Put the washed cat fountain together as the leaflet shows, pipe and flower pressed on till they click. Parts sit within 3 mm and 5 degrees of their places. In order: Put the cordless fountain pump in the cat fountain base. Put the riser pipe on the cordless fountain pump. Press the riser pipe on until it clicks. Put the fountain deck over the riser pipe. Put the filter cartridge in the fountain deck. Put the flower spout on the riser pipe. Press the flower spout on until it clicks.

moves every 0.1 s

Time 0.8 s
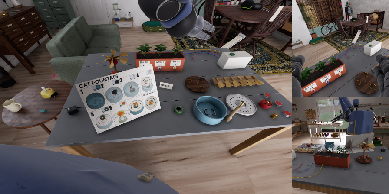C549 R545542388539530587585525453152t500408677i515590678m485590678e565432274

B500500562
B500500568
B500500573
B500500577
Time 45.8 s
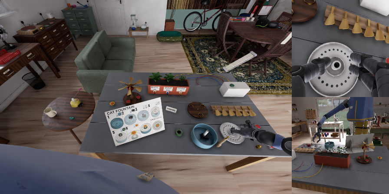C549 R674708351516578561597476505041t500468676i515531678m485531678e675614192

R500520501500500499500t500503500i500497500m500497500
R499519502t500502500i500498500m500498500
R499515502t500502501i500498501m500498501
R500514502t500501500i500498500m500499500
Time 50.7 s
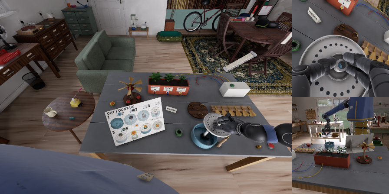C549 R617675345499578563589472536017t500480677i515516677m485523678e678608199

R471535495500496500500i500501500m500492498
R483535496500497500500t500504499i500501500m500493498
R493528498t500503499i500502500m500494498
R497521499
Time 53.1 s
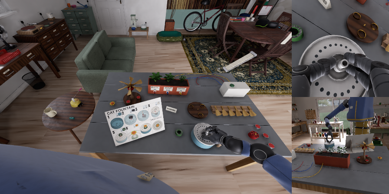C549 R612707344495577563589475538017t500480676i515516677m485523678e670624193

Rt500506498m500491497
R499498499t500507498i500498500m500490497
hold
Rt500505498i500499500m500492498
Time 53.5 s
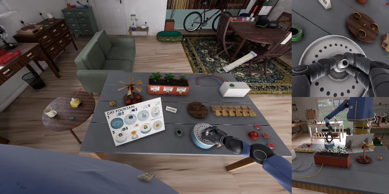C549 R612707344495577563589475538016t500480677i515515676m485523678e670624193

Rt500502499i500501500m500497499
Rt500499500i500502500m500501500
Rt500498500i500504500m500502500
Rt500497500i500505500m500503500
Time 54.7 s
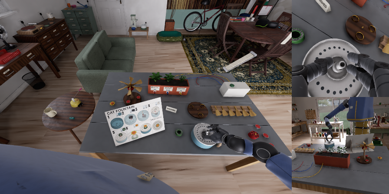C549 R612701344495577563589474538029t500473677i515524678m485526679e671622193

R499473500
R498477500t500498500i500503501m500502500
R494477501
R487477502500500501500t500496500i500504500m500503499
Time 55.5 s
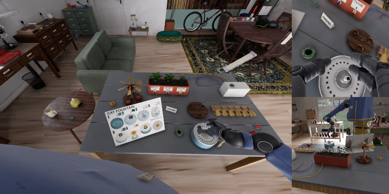C549 R597685347493575566591477536041t500467677i515531678m485531678e672621201

R459500505502501503500t500495500i500505500m500505500e489520511
R460503505503501503500e487522509
R462507505503501503500t500495500i500505500m500505500e486524506
R463512504503501504500e483524503
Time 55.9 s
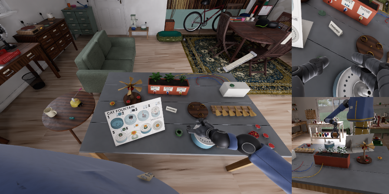C549 R581687349491572568592480534052t500462677i515536678m485536678e667630207

R466519504502501504500t500495500i500505500m500505500
R470524504502501503500t500497500
R475529503502501502500t500495500i500505500m500505500
R481533501502501502500
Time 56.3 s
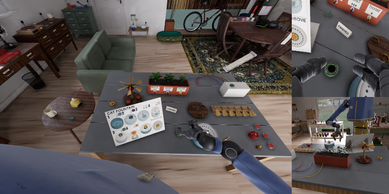C549 R570698351489571570593484532062t500457677i515541678m485541678e658642207

R488533500t500496500i500504500m500504500e487516489
R494529500t500497500i500504500m500504500e491510491
R497520500501500500500e494506493
R497513499e497504494
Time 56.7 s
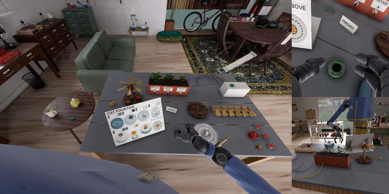C549 R567710351488570571594484531069t500454677i515545678m485545678e653648204

R498505500t500499500
R499501500
hold
hold
R499504500m500499500
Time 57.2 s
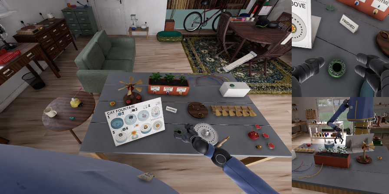C549 R567711351488570571594484531069t500453677i515545678m485546678e653649204

R499510501t500501500i500499500
R498517502
R498521503
R499519503t500504499i500497499m500497499
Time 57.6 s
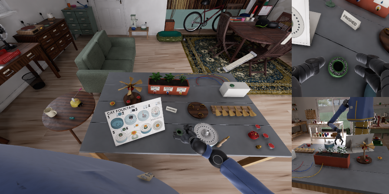C549 R567718352488570571594484531068t500454677i515545678m485545678e650651203

R498513503501500499500t500502500i500498500m500498500e497502501
R498512503t500503500i500498500m500498500
R498513503t500501500m500498500
R498511502t500503500i500498500m500498500
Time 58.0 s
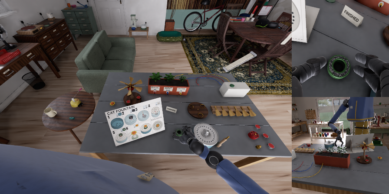C549 R567724354489569571594484531063t500457676i515543678m485543678e648653204

R498507501t500501500i500499500m500499500
R499505501i500499500m500499500
R499504501t500499500
hold
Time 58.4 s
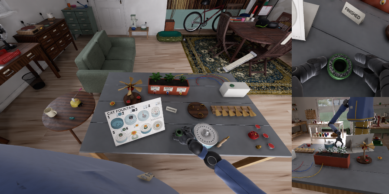C549 R567727354489569571594483531060t500458676i515542678m485541678e647655204

hold
Rt500504500i500496500m500496500
Ri500495500m500495500
Rt500504500i500495500m500495500
Rt500501500i500499500m500499500
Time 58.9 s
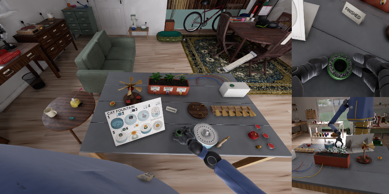C549 R567727354488569571594484531054t500461676i515537678m485538678e647655204

Rt500504500i500498500m500498500
Rt500507499i500496499m500495499
R499499500t500508499m500494499
R499494500t500508498i500495499m500492498
R499487500i500496500m500491499
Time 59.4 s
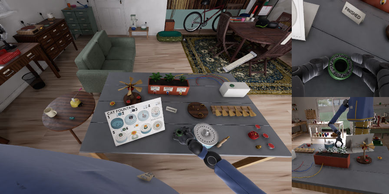C549 R567727354489569571594484531049t500464676i515533677m485538678e647654204

R499478500500500500500e509492502
R499473499t500506499e511490503
R499475500t500505500m500492499
R499481500t500504500i500501500m500493499
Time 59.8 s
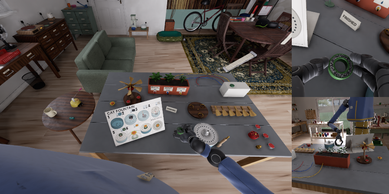C549 R567718354489569571594484531047t500464676i515530677m485538679e650651205

R498490500t500503500i500502500m500494499
Rt500502499i500503500m500495499
Rt500502499i500503500
Rt500501499m500496499
R499498500t500504499i500500501m500494499
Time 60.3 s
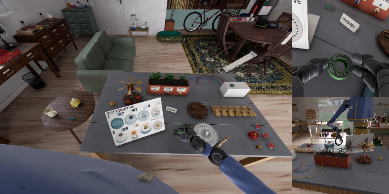C549 R567715354489569571594484531050t500463676i515534677m485538678e651651205

R499493500t500507499i500497500m500492499
R499486499t500509498i500496499m500491498
R501473499500501500500e510489502
R506462499500502500500t500506499i500499500m500492499e514485504
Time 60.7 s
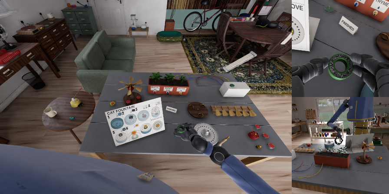C549 R567709354489569571594484530047t500464676i515530677m485538678e652649206

R513455498500504500500t500504499i500501500m500493499e516481503
R520455495499506500500t500504500e518479500
R530458493499509500500t500503500i500502501m500494499e518478496
R538467491499512499500e518478491
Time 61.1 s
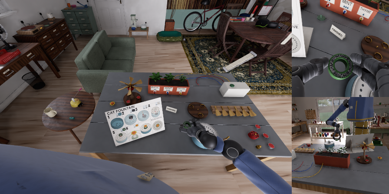C549 R576691352495569572596484522049t500463677i515531677m485538678e659641206

R545477490500514499500e516479485
R549485490500516500500t500503499i500501500m500495499e513481481
R549496489500516500500t500502500i500501500e510485477
R548504489500516499500e506489477
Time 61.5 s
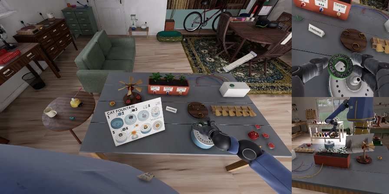C549 R597684348511570571599484501050t500463677i515533678m485538678e664634199

R541514490500514499500e503494477
R532519493500511499500t500504499
R519520496500506499500
R507515498
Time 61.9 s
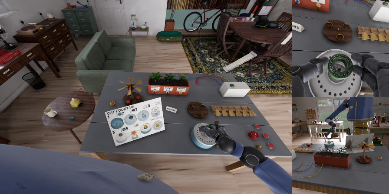C549 R612692345522570568598484486050t500463677i515533678m485538678e664633192

R500508499500501499500
hold
R498498500
hold
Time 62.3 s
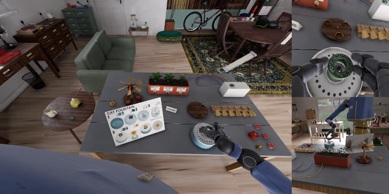C549 R612694345523570568597483485050t500463677i515533678m485538678e664634191

R499499499
R499503499
R499507500501500500500
R499512500
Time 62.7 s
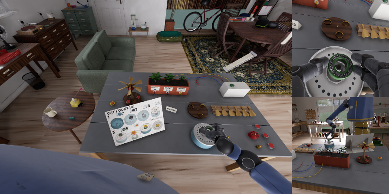C549 R612696345523569568597483485050t500463677i515533678m485538678e663634191

R499515500
R499513499
R499509499
R499508499e501498499
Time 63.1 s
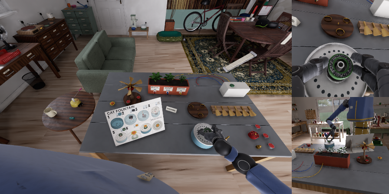C549 R612702345523569569597483485050t500463677i515533678m485538678e662636190

R499508500
R499510500500500500500
R498511499
R499509499
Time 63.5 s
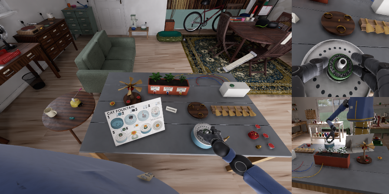C549 R612706345522569568597484485050t500463677i515533678m485538678e661637190

R499506500
R498503500
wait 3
Rt500502500m500498500
Rt500501500m500499500
Rt500498500i500502500m500501500
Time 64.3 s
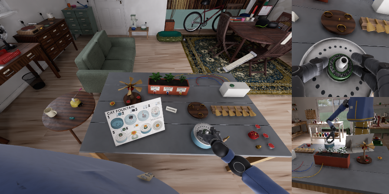C549 R612708345522569569597484485050t500463677i515533678m485538678e661638190

Rt500497500i500503500m500503500
Rt500496500i500505500m500504500
Rt500496500i500505500
Rt500498500i500504500m500500499
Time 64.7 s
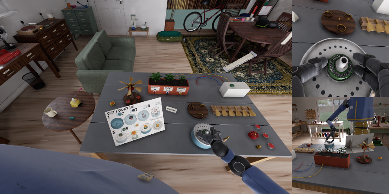C549 R612708345522569569597484485057t500459677i515537678m485541678e661638190

Rm500499500
hold
hold
R499493500
R499485500
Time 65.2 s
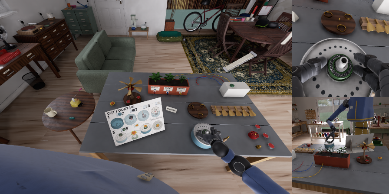C549 R612708345522569569597484485060t500458677i515540678m485541678e661638190

R499475500e508490500
R500467501e510487502
R502464506e510487505
R505465513500499500500e509489510
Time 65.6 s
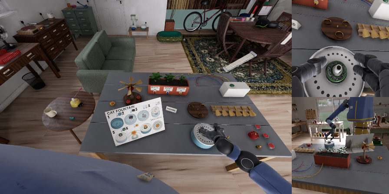C549 R613695346523569569597484485060t500458677i515540678m485541678e664634191

R511466524501498500500e508491517
R516468534502497500500t500499500i500501500e507492523
R519470540502497500500e507491527
R520471542502497499500e507491528
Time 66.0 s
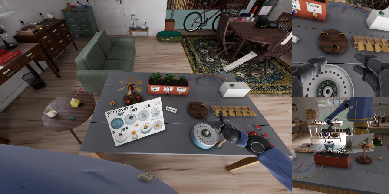C549 R619684357521567571598484487060t500458677i515540678m485541678e667630201

R520471542502497499500e506492528
R520471542502497499500i500501500m500501500e505492528
R519471542503497500500e504491528
R520471542503497500500e503491527
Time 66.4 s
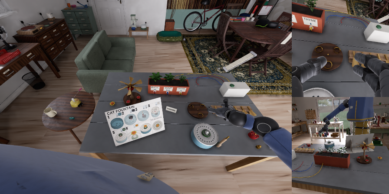C549 R629671377517564575598483491061t500457677i515541678m485541678e668627213

R520471542502496499500e503491528
R520471542502496499500t500499500i500501500m500501500e502490529
R520471542503497499500e501490528
R520471541503497499500e500490528
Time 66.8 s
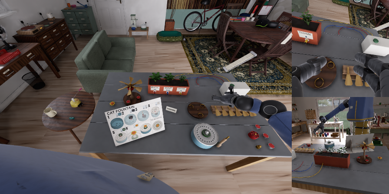C549 R637660393514562577598483496062t500457677i515541678m485542678e669623226

R518473538503498499500e500491527
R515476533502498499500e500491524
R511482524502498499500
R506488514
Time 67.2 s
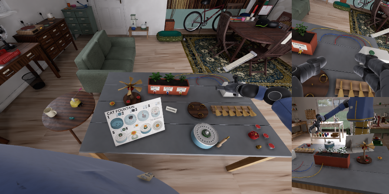C549 R645649409512559580598482499063t500457677i515542678m485542678e669619236

R502495505
hold
hold
hold
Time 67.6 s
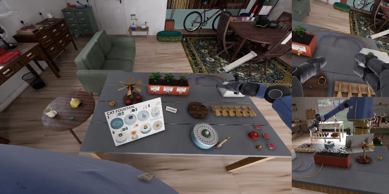C549 R646649411511559580598482499063t500457677i515542678m485542678e669619238

R498498500 B499501500
B498504500
B496508499
R497498500500500500500 B493512499
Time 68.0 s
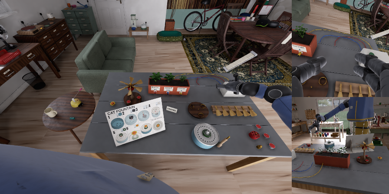C549 R646649411511559580598482499063t500457677i515542678m485542678e667619238

B490516500
B488521501
B486525500
B484529500
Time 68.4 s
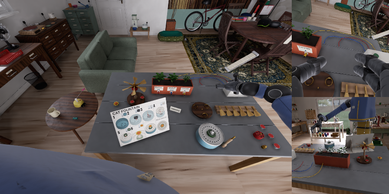C549 R645648411511559580598482499063t500457677i515542678m485542678e668619238

B481532500
B479536500
B477540500
B475543500
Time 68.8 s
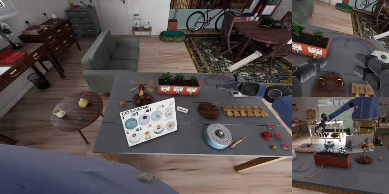C549 R645649411511559580598482499063t500457677i515542678m485542678e668619238

B473546501
B472550501
B470553500
B468555500
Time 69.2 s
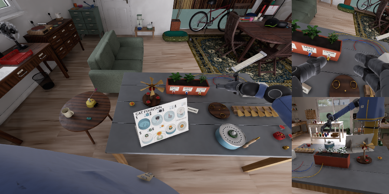C549 R645649411511559580598482499063t500457677i515542678m485542678e665619238

B467557500
B466559500
B465561500
B464562501
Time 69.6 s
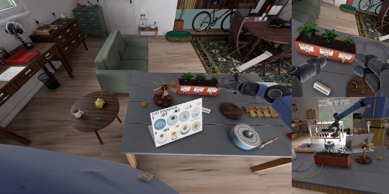C549 R646649411511559580598482499063t500457677i515542678m485542678e668619238

B463564501
B463565500
B462566500
B462566500
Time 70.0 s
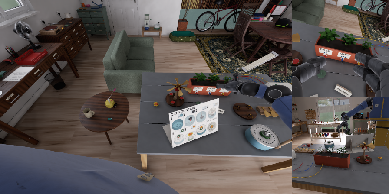C549 R646649411511559580598482499063t500457677i515542678m485542678e669619238

B462566501
B462566501
B462566500
B462565500
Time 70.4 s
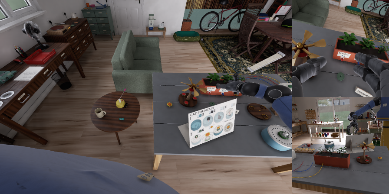C549 R646649411511559580598482499063t500457677i515542678m485542678e669619238

B463564500
B464563500
B465562500
B465560501
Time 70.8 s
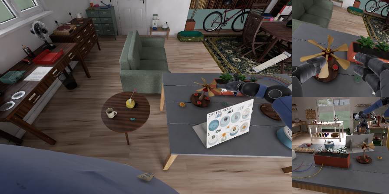C549 R646649411511559580598482499063t500457677i515542678m485542678e669619238

B466558501
B468556500
B470553500
B471550500
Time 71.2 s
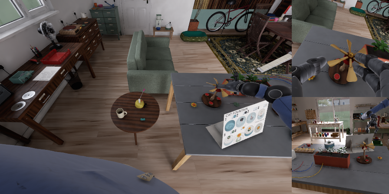C549 R646648411511559580598482499063t500457677i515542678m485542678e669619238

B473547500
B475545500
B476541500
B478538500
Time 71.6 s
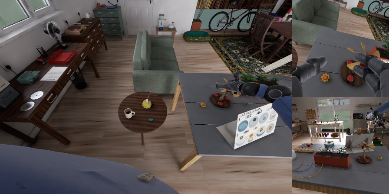C549 R646649411511559580598482499063t500457677i515542678m485542678e667619238

B480534501
B483530501
B485526500
B487522500
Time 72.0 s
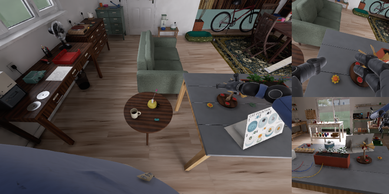C549 R647648411511559580598482499063t500457677i515542678m485542678e668619238

B489518500
B492514500
B495510500
B497505500
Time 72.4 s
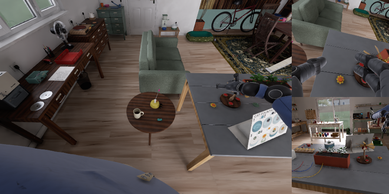C549 R647648411511559580598482499063t500457677i515542678m485542678e669619238

hold
hold
hold
hold
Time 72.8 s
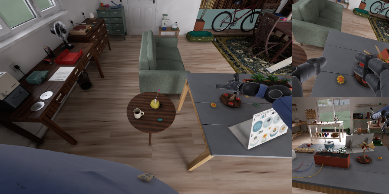C549 R646649411511559580598482499063t500457677i515542678m485542678e668619238

hold
R500503501499501500500
R504509503498503500500
R508519506497505500500
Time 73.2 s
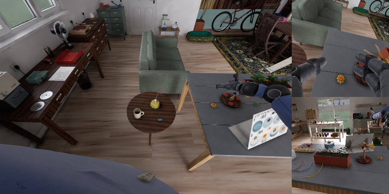C549 R647651412513560579598482498063t500457677i515542678m485542678e668619239

R511528508496507501500
R513537510496508501500e479527513
R514542510495509500500e469541513
R513547509495509500500e471535513
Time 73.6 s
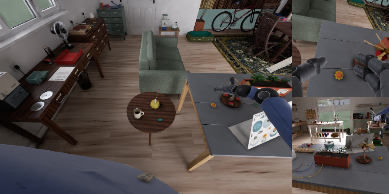C549 R653664415519564574598483490063t500457677i515542678m485542678e660630244

R513547508496509500500e480521512
R513546507497508499500e486512511
R511547506497507499500e487511511
R509548505498506499500e488510510
